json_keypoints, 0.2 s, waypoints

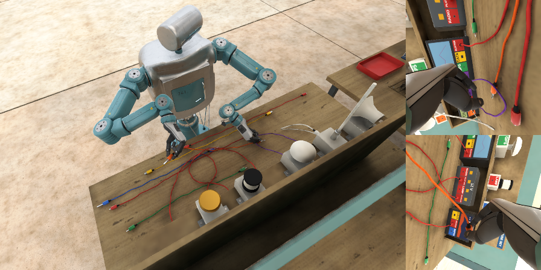R 518 -253 226, 42 -67 -61, 84 54 0, 4, tips 15 33 124, 16 58 126, 7 45 63. L 543 201 61, 22 76 -61, -96 27 0, 14, tips 15 -26 124, 15 -67 125, 7 -44 74. Base. Camera 1001 -297 995, -54 22 -81, 47 88 -7
{"right": {"points": [467.2, -172.9, 299.4, 508.0, -259.1, 225.7, 528.1, -246.4, 225.7], "thumb": [15.4, 32.6, 124.3], "index": [15.7, 58.0, 125.9], "middle": [6.6, 44.8, 63.5]}, "left": {"points": [517.0, 110.2, 134.3, 526.7, 206.1, 60.9, 559.4, 196.8, 60.9], "thumb": [14.8, -26.4, 124.2], "index": [14.9, -67.1, 125.4], "middle": [6.5, -43.7, 74.3]}, "base": [0.0, 0.0, 0.000]}

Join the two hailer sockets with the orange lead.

{"right": {"points": [467.3, -173.0, 299.2, 509.7, -258.2, 225.5, 526.6, -247.5, 225.5], "thumb": [15.7, 40.5, 122.2], "index": [17.2, 49.4, 122.6], "middle": [6.6, 44.7, 64.1]}, "left": {"points": [516.5, 109.6, 130.6, 526.3, 205.3, 56.9, 559.2, 195.9, 57.0], "thumb": [14.7, -26.3, 124.2], "index": [15.0, -68.1, 126.0], "middle": [6.5, -43.6, 74.4]}, "base": [0.0, -0.1, 0.000]}
